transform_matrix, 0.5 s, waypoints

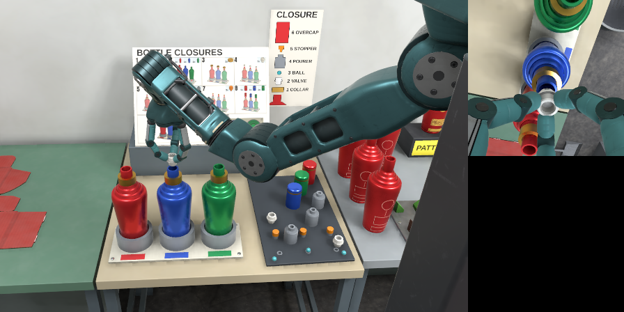R 471 351 275, -1 0 -100, -92 39 0, 15, tips 0 -14 151, 15 9 151, -13 8 152. Base. Camera -422 391 839, 82 -18 -54, -19 -98 2
matrix: -0.392 -0.920 -0.005 0.471 -0.920 0.392 0.000 0.351 0.002 0.005 -1.000 0.275; gripper: 0.015; thumb: 0.000 -0.014 0.151; index: 0.015 0.009 0.151; middle: -0.013 0.008 0.152
base: 0.000 0.000 0.000

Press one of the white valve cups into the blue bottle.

matrix: -0.393 -0.920 0.001 0.471 -0.920 0.393 -0.001 0.352 0.001 -0.002 -1.000 0.264; gripper: 0.014; thumb: 0.000 0.009 0.138; index: -0.016 -0.008 0.127; middle: 0.018 -0.008 0.128
